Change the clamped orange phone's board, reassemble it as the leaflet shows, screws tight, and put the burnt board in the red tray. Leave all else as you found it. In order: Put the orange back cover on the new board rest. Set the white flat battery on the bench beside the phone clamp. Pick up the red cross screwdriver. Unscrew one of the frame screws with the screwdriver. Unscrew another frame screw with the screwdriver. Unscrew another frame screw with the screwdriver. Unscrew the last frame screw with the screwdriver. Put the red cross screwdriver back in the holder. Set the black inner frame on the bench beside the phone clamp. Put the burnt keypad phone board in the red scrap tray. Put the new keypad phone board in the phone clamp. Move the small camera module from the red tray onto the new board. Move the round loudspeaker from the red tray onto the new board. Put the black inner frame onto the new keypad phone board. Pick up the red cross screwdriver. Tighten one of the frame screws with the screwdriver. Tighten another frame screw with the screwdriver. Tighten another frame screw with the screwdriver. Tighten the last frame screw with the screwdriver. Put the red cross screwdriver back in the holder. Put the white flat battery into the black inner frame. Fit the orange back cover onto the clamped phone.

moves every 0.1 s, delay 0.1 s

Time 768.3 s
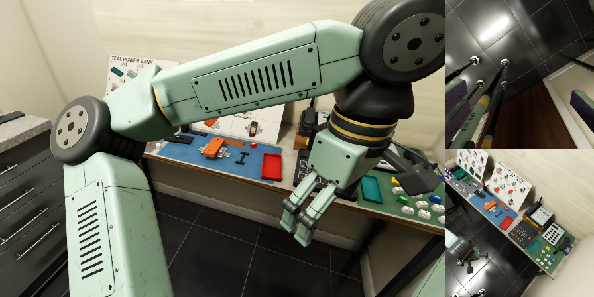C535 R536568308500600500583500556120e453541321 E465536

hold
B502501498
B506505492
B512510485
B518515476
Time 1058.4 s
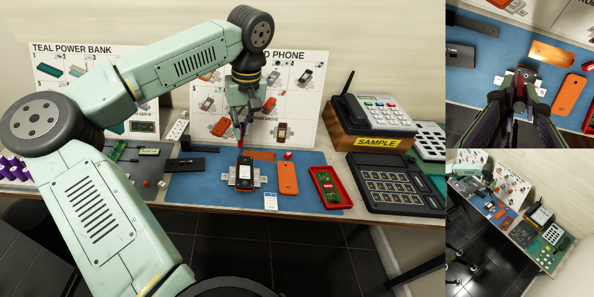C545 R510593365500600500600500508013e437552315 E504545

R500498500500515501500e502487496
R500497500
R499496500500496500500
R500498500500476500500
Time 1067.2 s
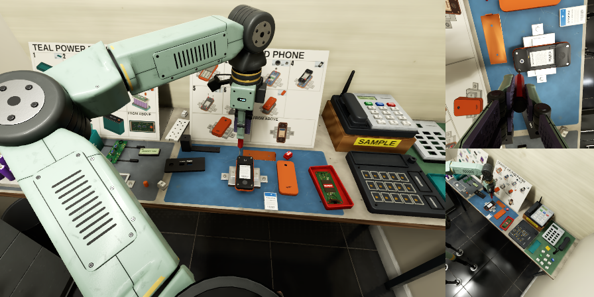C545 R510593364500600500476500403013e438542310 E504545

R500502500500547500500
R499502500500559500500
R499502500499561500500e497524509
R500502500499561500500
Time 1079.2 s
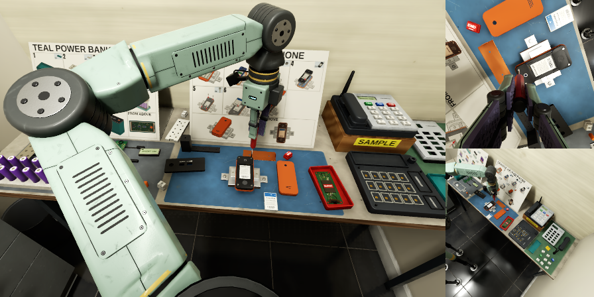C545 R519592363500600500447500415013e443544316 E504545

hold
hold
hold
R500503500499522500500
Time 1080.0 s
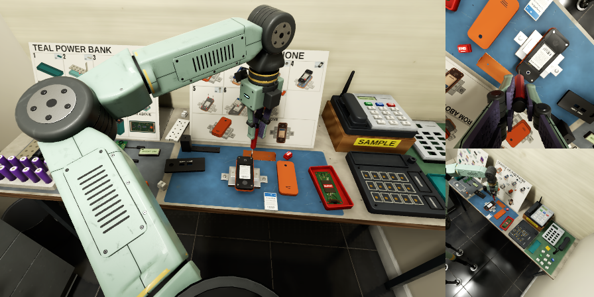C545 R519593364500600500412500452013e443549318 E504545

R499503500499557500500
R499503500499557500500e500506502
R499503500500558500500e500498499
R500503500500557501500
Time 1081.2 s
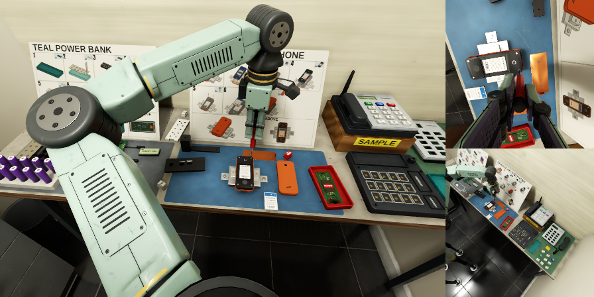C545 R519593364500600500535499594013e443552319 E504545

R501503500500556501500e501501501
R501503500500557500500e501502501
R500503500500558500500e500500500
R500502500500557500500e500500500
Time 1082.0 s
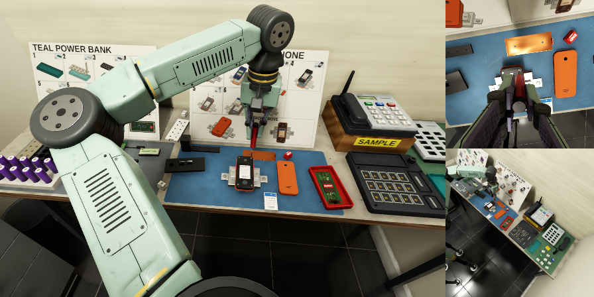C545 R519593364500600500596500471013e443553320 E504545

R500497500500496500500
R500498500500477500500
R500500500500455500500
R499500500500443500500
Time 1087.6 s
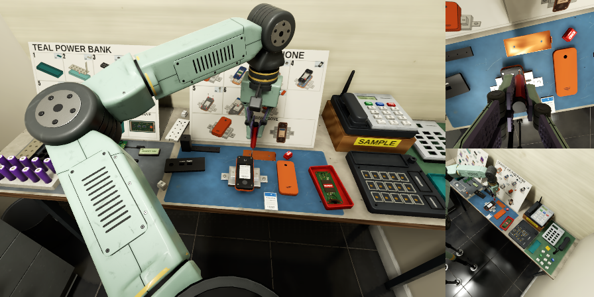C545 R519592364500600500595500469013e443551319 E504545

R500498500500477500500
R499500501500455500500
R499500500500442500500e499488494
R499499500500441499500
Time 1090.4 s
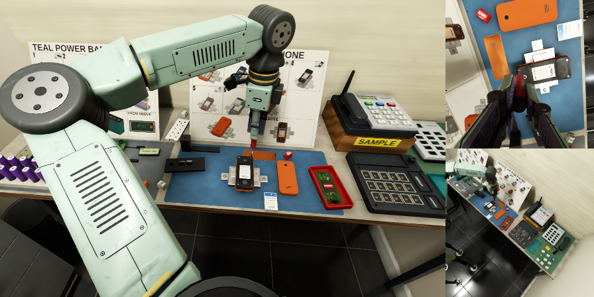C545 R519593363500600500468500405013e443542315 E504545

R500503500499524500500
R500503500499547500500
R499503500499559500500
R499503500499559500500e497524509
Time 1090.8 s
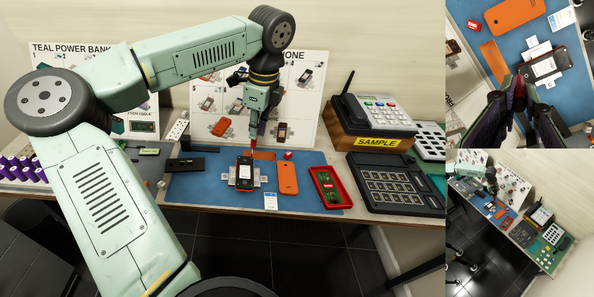C545 R519593364500600500440500420013e443545316 E504545

R499503500500559500500
R499503500500560500500e499507502
R499503500499560500500
R499503500499561500500e500498499
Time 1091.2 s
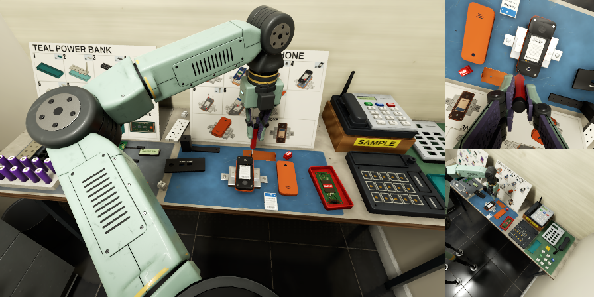C545 R519593364500600501400500492013e443552319 E504545

R500503500499561501500e500499500
R500503500500561501500e500502501
R500503501500560501500e501501501
R499502501499560500500
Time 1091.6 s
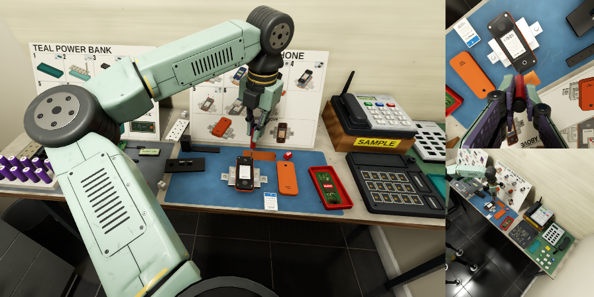C545 R519593364500600501429499570013e442552319 E504545

R499502501499561500500e500498499
R500502501500560501500
R500502501500560501500e501500501
R500502501500561501500e501498500
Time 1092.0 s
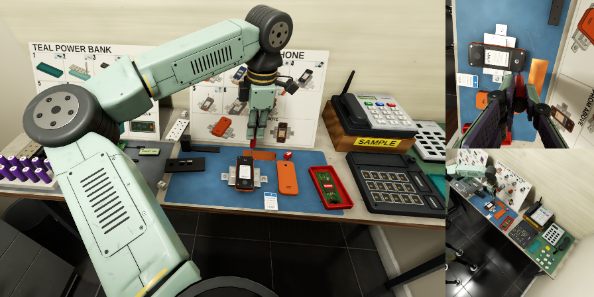C545 R519593364500600500506500600013e443552319 E504545

R500502501500560500500
R501502500500560500500e501498500
R501502500500560501500
R501502500500561501500e500497499
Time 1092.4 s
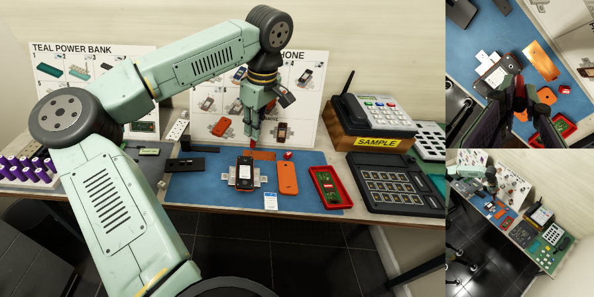C545 R519593364500600500580500561013e443552319 E504545

R500502500500560500500e500500500
R500502500500556500500
R500500500500536500500
R500498500500515500500
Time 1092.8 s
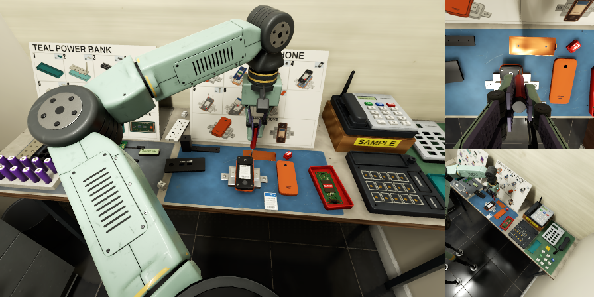C545 R519593364500600500597500474013e443553320 E504545

R500497500500503500500
R500497500501497500500
R500498500500476500500
R499499500500455500500
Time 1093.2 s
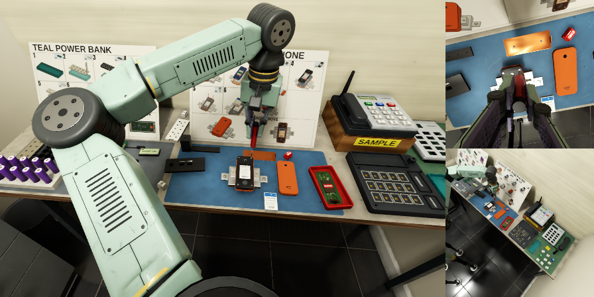C545 R519592364500600500596500470013e443553320 E504545

R499500500500444500500e500479491
R499500501500440500500e500485493
R500500500500440499500
R500500500500441499500
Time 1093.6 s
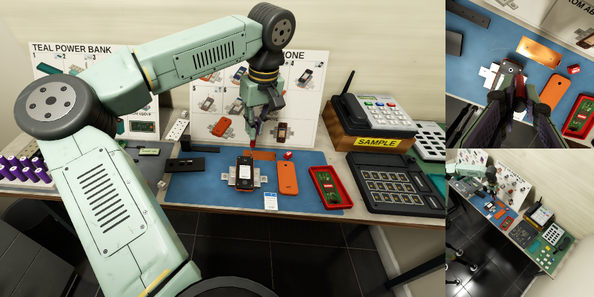C545 R519592364500600500586500552013e443546317 E504545

R499499499500441500500e501488495
R499499500500440500500e500495498
R499500500500440500500e500500500
R500501499500440500500e500501500
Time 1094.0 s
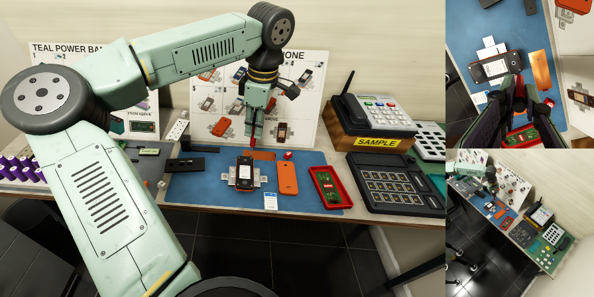C545 R519592364500600500528500596013e443543315 E504545

R500500499500441500500e500500500
R500500499500441500500e500500500
R500500499500440500500e500500500
R500500499500441500500e500500500
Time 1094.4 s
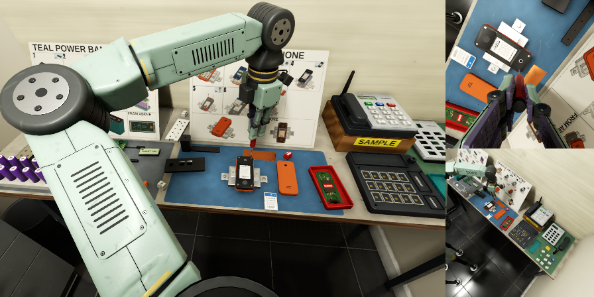C545 R518592364500600500437500578013e443542315 E504545

R500500500500440500500e500500500
R500500500500440500500e500500500
R501500500500441500500e500500500
R501500499500442500500e500500500
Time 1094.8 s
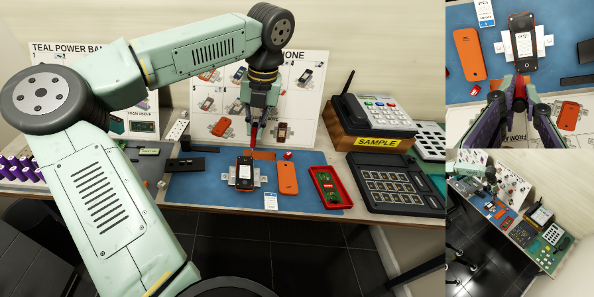C545 R519592364500600500401500513013e443542315 E504545

R501500500500441500500e500497499
R501500500500441500500e500501501
R501499500500440500500e500501501
R501500500500444500500e499502500
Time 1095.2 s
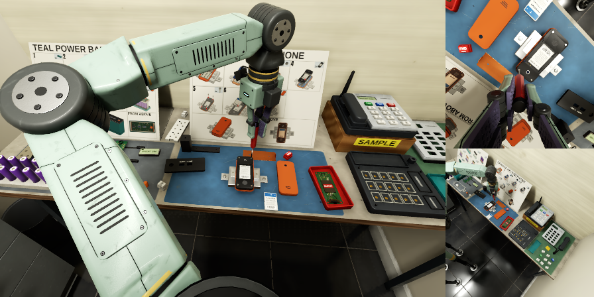C545 R519592363500600500424500435013e443542315 E504545

R500501500500464500500e499505502
R500502500500487500500e499510504
R500504501
R500504501
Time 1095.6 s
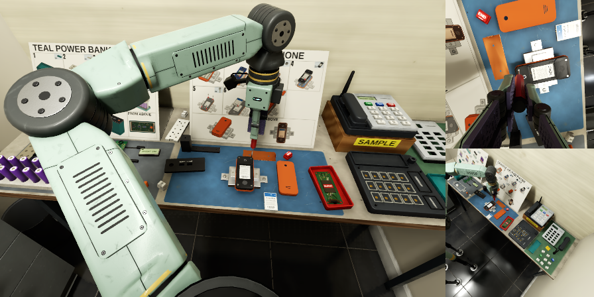C545 R519592363500600500468500405013e443545316 E504545

R500503500500500500500
hold
hold
R500503500500524500500
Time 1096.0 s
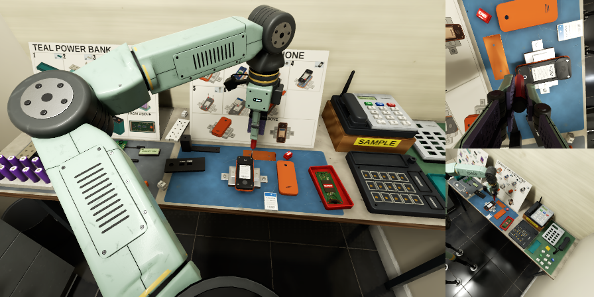C545 R519593364500600500469500405013e443545316 E504545

R499503500500548500500
R499503500499559500500
R499503500499559500500
R499503500500561500500e499507502
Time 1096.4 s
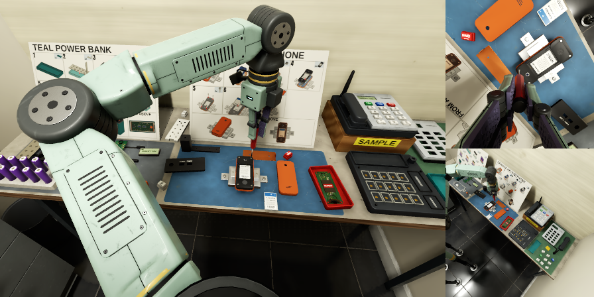C545 R519593364500600500425500434013e443549318 E504545

R499503500500561500500
R499503500500560500500e499497498
R499503500499560500500
R500503500499560501500e500497499
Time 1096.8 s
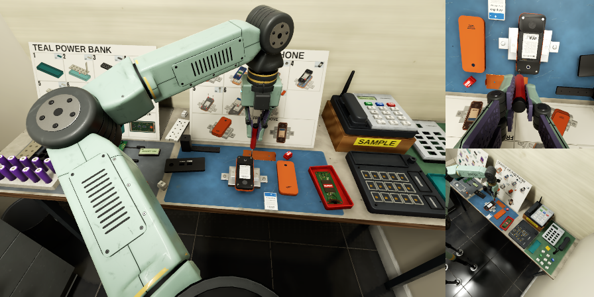C545 R519593364500600500401500514013e442552319 E504545

R500503501500560501500e501498500
R500503501500561500500
R499502501499561500500e500502501
R500502501499559501500
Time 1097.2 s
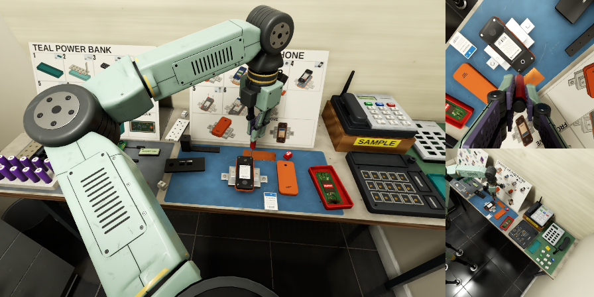C545 R519593364500600500446500584013e442552319 E504545

R500502500500559501500e500497499
R500502500500560500500e500498499
R500502501500561500500e500501500
R500502501500560501500e500500500
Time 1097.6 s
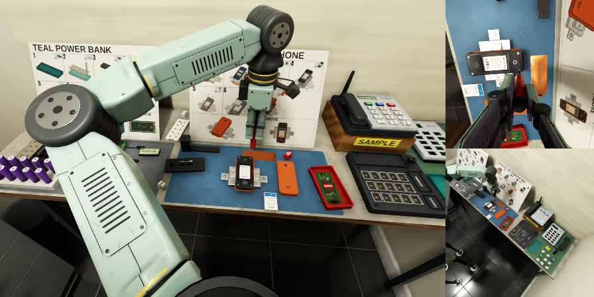C545 R519593364500600500528500596013e443552319 E504545

R501502500500561501500
R500502500500559500500e500497499
R500502500500560500500
R500502500500560500500e500500500
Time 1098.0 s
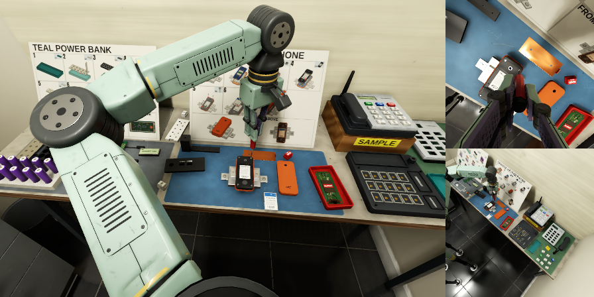C545 R519593364500600500591500542013e443552319 E504545

R501502500500557501500e501496499
R501500500500537500500
R500498500500514500500
R500497500
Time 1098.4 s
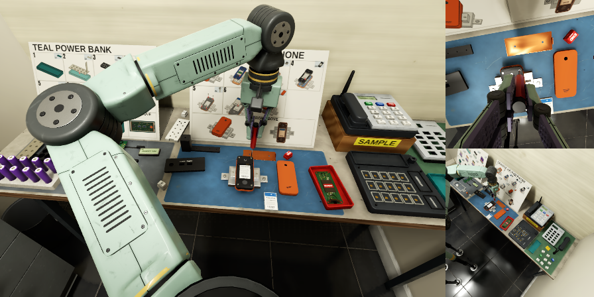C545 R519593364500600500595500469013e443551319 E504545

R500497500500496500500
R500498500501476500500
R499499500500455500500
R499500500500443500500e500487495
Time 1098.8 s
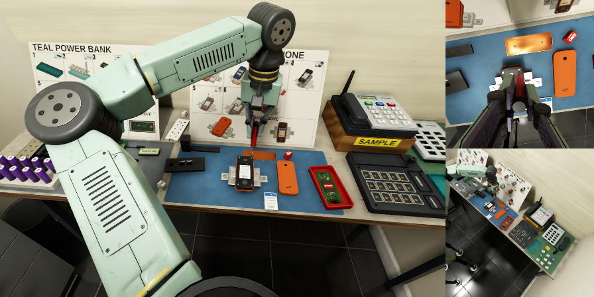C545 R519592364500600500598500482013e443550318 E504545

R500500501500441500500
R499500500500441500500
R499500500500440500500e500490494
R499499500500441500500e499496497
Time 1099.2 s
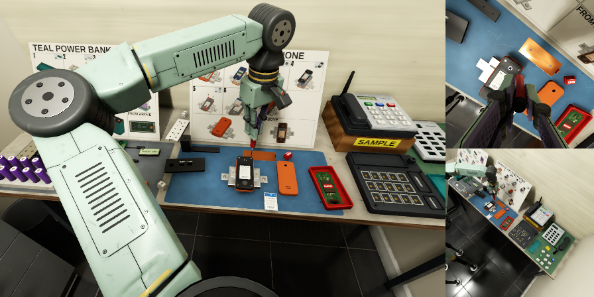C545 R519592364500600500572500569013e444543315 E504545

R499500500500441500500e499502500
R499500499500441500500e499500499
R500501499500440500500e499502500
R500500499500442500500e500498499
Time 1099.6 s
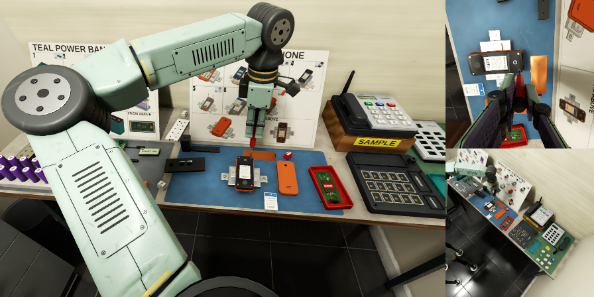C545 R518592364500600500506500600013e443543315 E504545

R500500499500441500500e499501500
R500500499500440500500e499500499
R501500500500441500500e500501500
R501500500500440500500e500499499
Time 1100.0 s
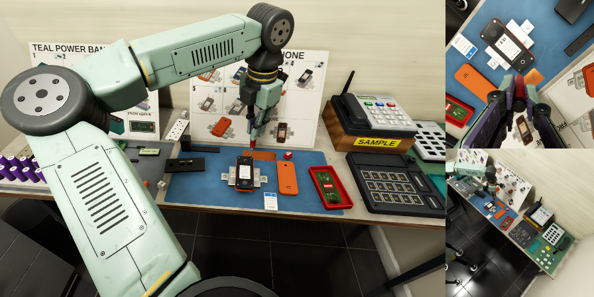C545 R518592364500600500429500571013e443543315 E504545

R501500499500441500500e499501500
R500500499500440500500e500499500
R500500500500441500500e500501501
R500500500500440500500e501499500
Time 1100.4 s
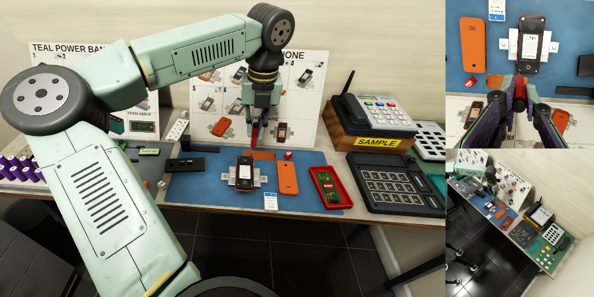C545 R519592363500600500402500481013e443543315 E504545

R501500500500442500500e501497499
R501499500500440500500e501498500
R501499500500444500500e500502501
R500501500500465500500
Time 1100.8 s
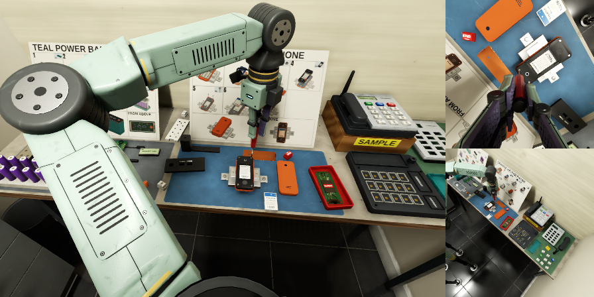C545 R519592363500600500441500420013e443542315 E504545

R500503500500487500500
R500504500
R500505500
hold
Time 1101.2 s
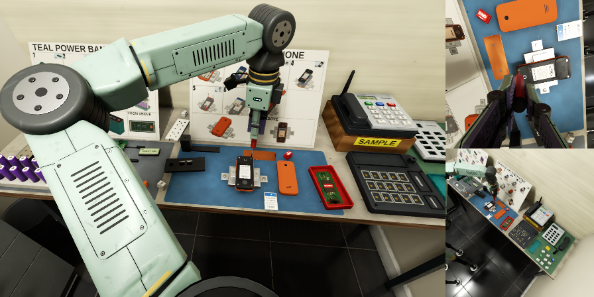C545 R519593363500600500468500405013e443542315 E504545

hold
R500503500499523500500
R500503500499547500500
R500503500500559500500
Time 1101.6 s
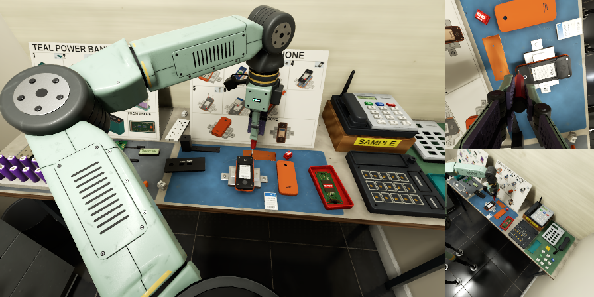C545 R519593364500600500458500409013e443543316 E504545

R499503500500561500500e498524509
R499503500499560500500
R499503500499559500500e499506502
R499503500499559500500
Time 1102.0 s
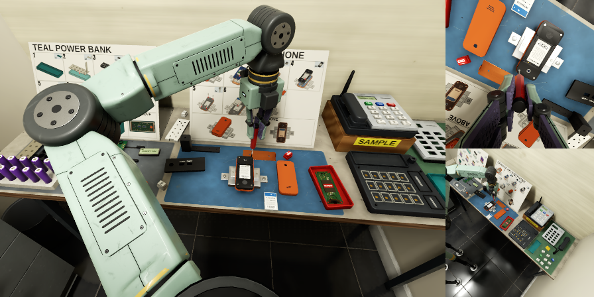C545 R519593364500600500404500472013e443552319 E504545

R499503500500561500500e499497498
R500503501499561500500
R500503501499561500500e500498499
R500503500500561500500e500498499
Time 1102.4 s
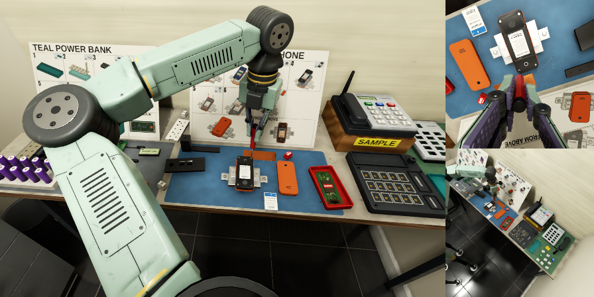C545 R519593364500600500415500553013e442552319 E504545

R499503500500560500500
R500503501500561500500e500502501
R500503501499561501500
R500503501500561501500e501496499
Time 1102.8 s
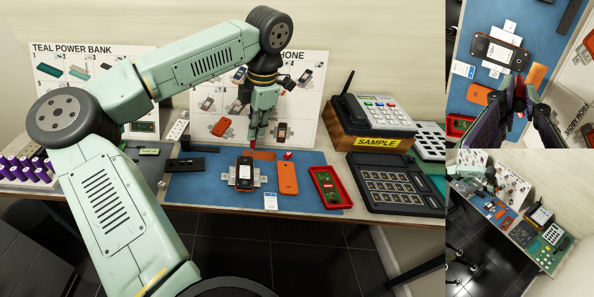C545 R519593364500600500484500599013e442552319 E504545

R500503501500561501500e500498499
R500503501500560500500
R500502501500560501500e500501501
R500502501500561501500e500501501
